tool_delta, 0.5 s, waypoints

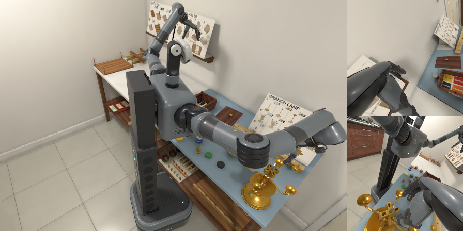R 494 665 550, -15 98 -14, -69 0 73, 47, tips 17 15 123, 26 78 125, 6 78 125, -13 41 66. L 146 470 1471, 1 100 0, -99 1 -17, 96, tips 17 13 122, 29 -106 123, 6 -107 125, -18 -107 121. Base. Camera 966, 3 63 77, 100 -5 0

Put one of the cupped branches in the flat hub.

R500500500500500500509t500484501i502517501m500475480r500500499 L500500500500500500500t500500500 B500500500
